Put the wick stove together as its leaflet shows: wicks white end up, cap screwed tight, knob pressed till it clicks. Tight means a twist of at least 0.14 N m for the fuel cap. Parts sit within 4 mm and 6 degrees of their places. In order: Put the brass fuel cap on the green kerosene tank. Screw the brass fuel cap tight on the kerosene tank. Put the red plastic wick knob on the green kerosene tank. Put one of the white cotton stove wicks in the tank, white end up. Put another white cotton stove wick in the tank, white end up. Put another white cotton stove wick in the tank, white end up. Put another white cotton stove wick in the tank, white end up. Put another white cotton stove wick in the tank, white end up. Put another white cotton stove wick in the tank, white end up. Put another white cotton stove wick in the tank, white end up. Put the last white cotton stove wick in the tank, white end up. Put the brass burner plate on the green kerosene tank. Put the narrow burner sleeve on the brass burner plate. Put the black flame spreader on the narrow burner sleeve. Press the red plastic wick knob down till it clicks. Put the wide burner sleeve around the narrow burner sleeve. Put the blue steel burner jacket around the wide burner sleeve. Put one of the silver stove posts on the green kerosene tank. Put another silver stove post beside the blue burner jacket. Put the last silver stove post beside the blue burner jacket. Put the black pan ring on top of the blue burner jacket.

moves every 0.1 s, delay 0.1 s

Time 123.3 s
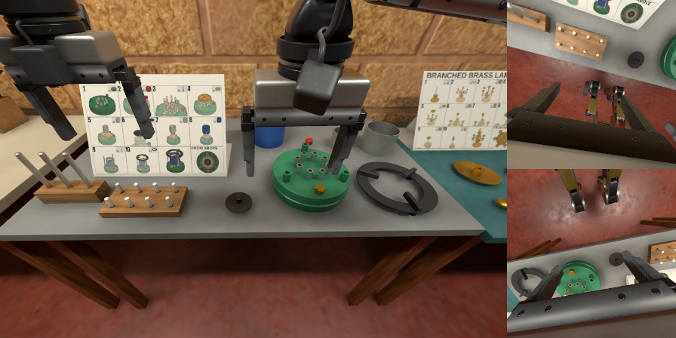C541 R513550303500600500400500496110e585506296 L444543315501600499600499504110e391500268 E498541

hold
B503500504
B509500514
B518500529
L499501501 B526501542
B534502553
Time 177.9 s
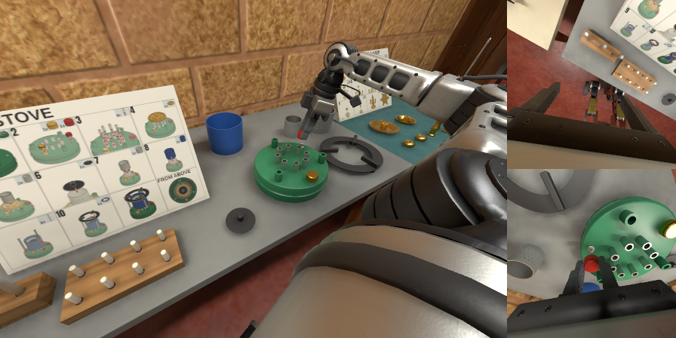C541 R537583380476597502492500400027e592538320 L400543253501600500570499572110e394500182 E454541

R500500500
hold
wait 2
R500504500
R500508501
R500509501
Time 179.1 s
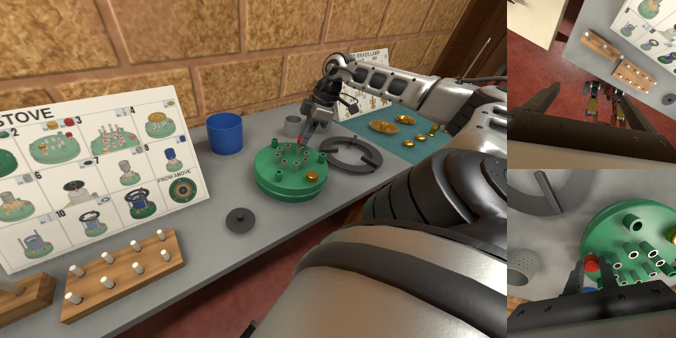C541 R538588380475597502492500400027e593539320 L400543253501600500570499572110e394500183 E454541

R500514500
R501516500
R503517500
R503519500
hold
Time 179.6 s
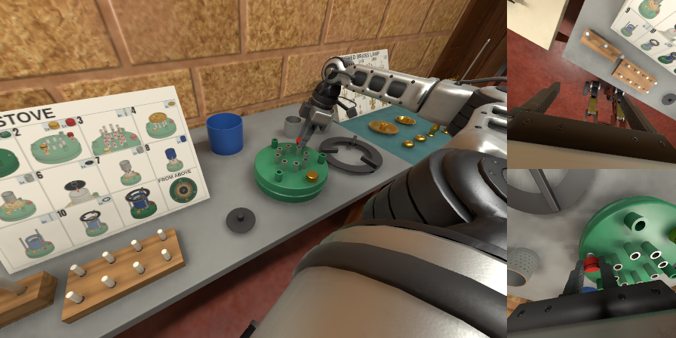C541 R537590380474596503492501400027e593539320 L400543253501600501570499572110e394500183 E454541

R504514501499500499490
hold
hold
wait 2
R504508501
R505503501
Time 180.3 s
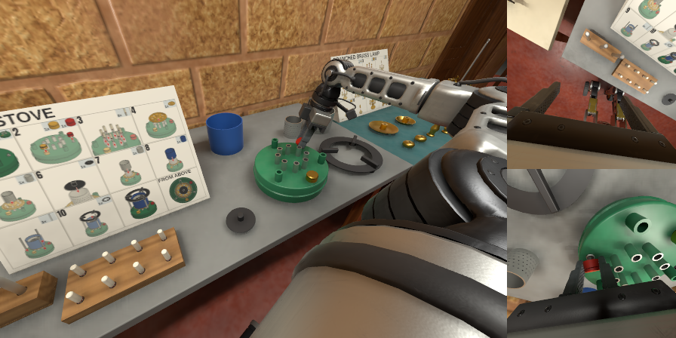C541 R537590380473596502493500400026e593539320 L400543253501600500570499572110e394500183 E454541

R504500501
R504498501
hold
hold
hold
R502498501500500499514
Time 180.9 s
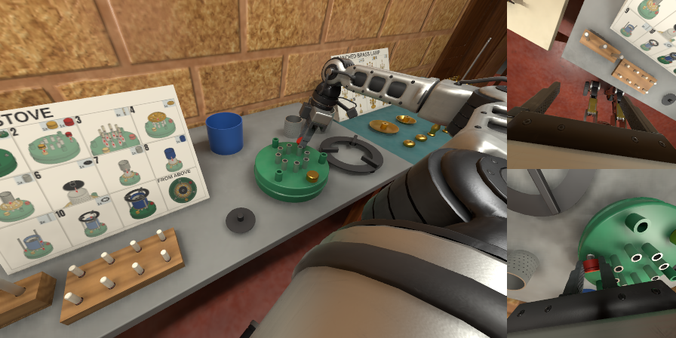C541 R537590380474597502492500400026e593538320 L400543253501600500570499572110e394500182 E454541

hold
R502498500
Re500505498
hold
hold
